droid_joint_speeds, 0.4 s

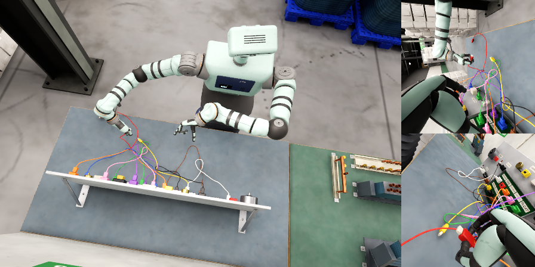R joints 2 62 25 82 129 -109 -35, 375 -539 105, 0 -1 -100, 56 83 0, 4, tips 15 28 89, 15 52 93, 6 37 53. L joints 109 19 -83 107 58 -61 36, 398 -209 252, 69 -13 -71, 18 98 0, 60, tips 13 10 103, 13 -89 104, 5 -37 62. Torso joints 238. Base. Camera 764 -136 1290, -36 0 -93, -15 99 6

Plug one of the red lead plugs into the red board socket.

[-0.22, -0.15, -0.10, 0.40, 0.13, -0.16, -0.26, 1.00, 0.000, 0.000, 0.000, 0.000, 0.000, 0.000, 0.000, 0.000, 0.000, 0.00, 0.00, 0.00, 0.00, 0.00, 0.00, 0.00, 0.25, 0.000, 0.000, 0.000, 0.000, 0.000, 0.000, 0.000, 0.000, 0.000, 0.000, 0.000, 0.000, 0.000]
